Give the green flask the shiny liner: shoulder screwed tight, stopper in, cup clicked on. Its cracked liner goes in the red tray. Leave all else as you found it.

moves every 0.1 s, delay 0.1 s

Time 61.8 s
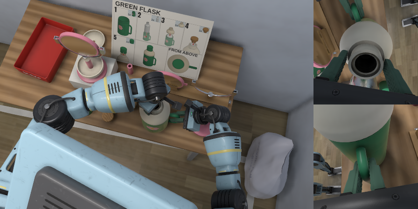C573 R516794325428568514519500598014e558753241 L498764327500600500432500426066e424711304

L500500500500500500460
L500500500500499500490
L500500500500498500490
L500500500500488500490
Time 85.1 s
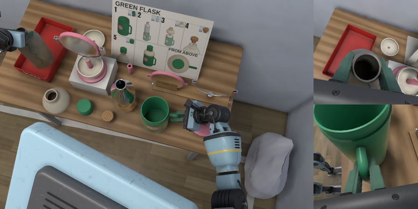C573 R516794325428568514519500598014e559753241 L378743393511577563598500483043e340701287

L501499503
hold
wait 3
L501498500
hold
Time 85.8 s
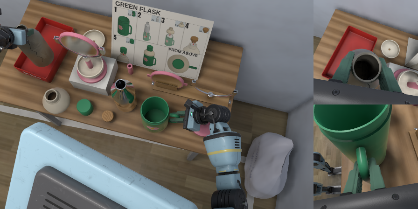C573 R516794325428568514519500598014e559753241 L378743395511577563599500483042e342701289

hold
hold
L494501504
L487503510
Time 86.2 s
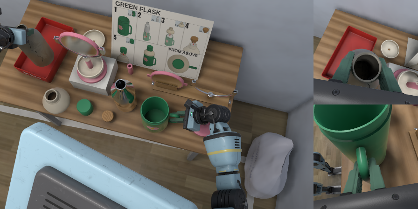C573 R516794325428568514519500598014e559753241 L378743396511577563599500483042e342701289

L481507514
L479511515
L484515512500500501500
L489519508
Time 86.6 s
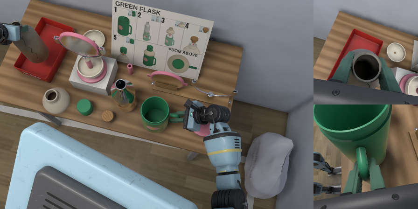C573 R516794325428568514519500598014e559753241 L370747401511577563599499483043e345703291

L495523503
L498526500
L500528499
L501526500
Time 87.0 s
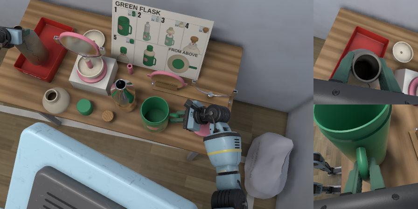C573 R516794325428568514519500598014e559753241 L368758403511576564599500483042e347707293

L501521500
L500515499
L500507499
hold
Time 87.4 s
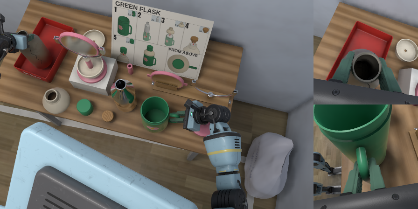C573 R516794325428568514519500598014e559753241 L368767403511577563599500483042e349711293

hold
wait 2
L500501500
L500503500
L500504499
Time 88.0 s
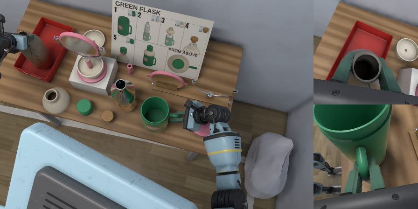C573 R516794325428568514519500598014e559753241 L368767403511577563599500483042e349711293

L500504499
L500504500
L500504500
L500505499
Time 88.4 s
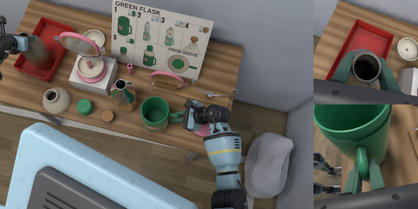C573 R516794325428568514519500598014e559753241 L368769403511577563599500484043e350712293

L500499500
L500499500
hold
hold
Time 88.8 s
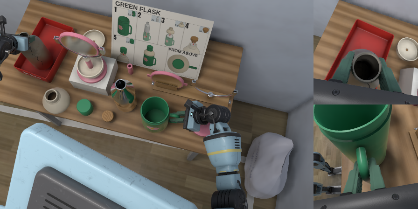C573 R516794325428568514519500598014e559753241 L368769403511577563599500483043e350712293

hold
hold
L500500500500500500524
hold
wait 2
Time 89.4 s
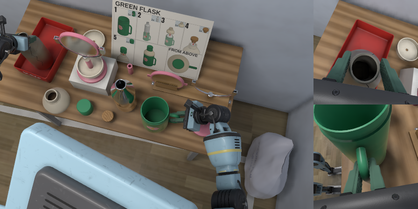C573 R516794325428568514519500598014e559753241 L368769403511577563599500484066e350712293

hold
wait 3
L499500500
hold
hold
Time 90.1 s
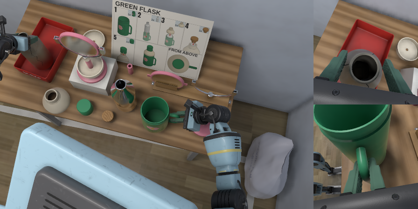C573 R516794325428568514519500598014e559753241 L368769403511577563599500483067e350712293

hold
L499491496
L499481490
L500469484500501500500
L504463478500503500500
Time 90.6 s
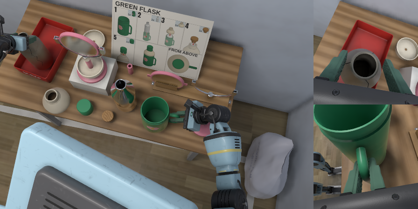C573 R516794325428568514519500598014e559753241 L368765401510577563599500484067e346710291

L512463472500504499500
L521471469500505499500
L531480466499506500500
L539487465499507500500
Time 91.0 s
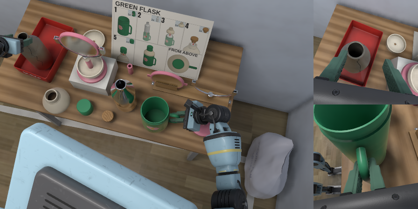C573 R516794325428568514519500598014e559753241 L374749387515576563597500477067e334703281

L543494466500508500500
L545500467500508500500
L547505468499509499500e500499500
L548507471499509499500
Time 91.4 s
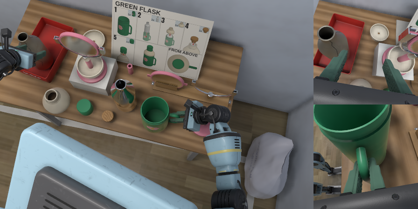C573 R516794325428568514519500598014e559753241 L390747374520576561595501468067e332703279

L549507472500509500500
L549508473500509500500
L550507474499509500500
L550507477499508500500
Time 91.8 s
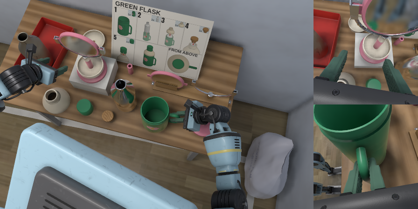C573 R516794325428568514519500598014e558753241 L411750361529576558589500455067e335705282

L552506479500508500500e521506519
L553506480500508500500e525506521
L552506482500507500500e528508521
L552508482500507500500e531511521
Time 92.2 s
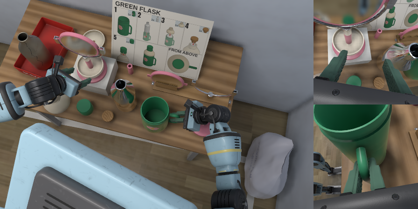C573 R516794325428568514519500598014e558753241 L437753351536577553583500444067e348709292

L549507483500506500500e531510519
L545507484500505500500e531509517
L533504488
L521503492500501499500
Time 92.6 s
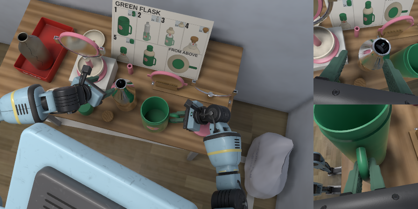C573 R516794325428568514519500598014e559753241 L457756344540577550578500437067e360713300

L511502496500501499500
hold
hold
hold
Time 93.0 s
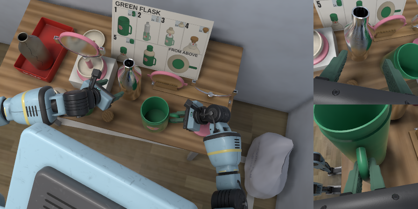C573 R516794325428568514519500598014e559753241 L461756342541576550577500437067e362714300

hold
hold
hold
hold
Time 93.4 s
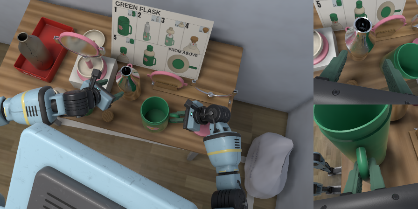C573 R516794325428568514519500598014e559753241 L461756342541576550577500437067e362714300

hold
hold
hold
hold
